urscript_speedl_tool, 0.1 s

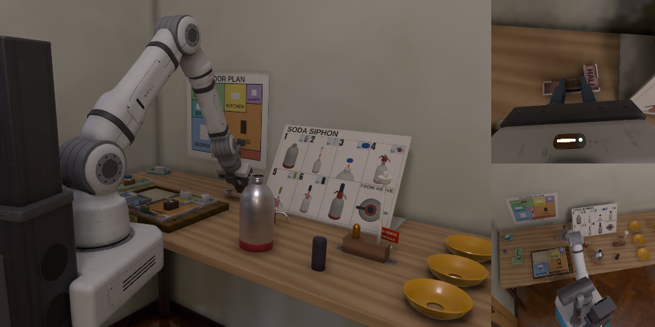R -7 377 1353, 27 77 58, 91 0 -42, 27. Base. Camera 422, 0 21 98, 100 -2 0

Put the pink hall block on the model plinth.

speedl(in_tool([0.048, 0.000, -0.060, 0.00, 0.00, 0.00]), a=5)
rq_move(255)
set_base([0.000, 0.000, 0.00])
